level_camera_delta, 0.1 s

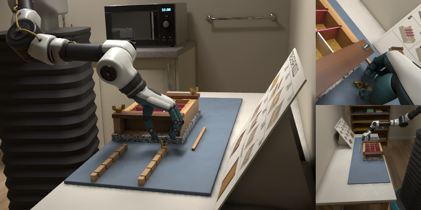R 0 336 1031, 6 100 1, 99 -6 12, 30, tips 15 25 124, 21 69 125, 4 69 125, -12 67 122, -28 70 109. Base. Camera 387, -1 24 97, 100 4 0

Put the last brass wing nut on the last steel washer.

R500521500500500500493t500503500i500496500m500498500r500498500l500498500 B500500500
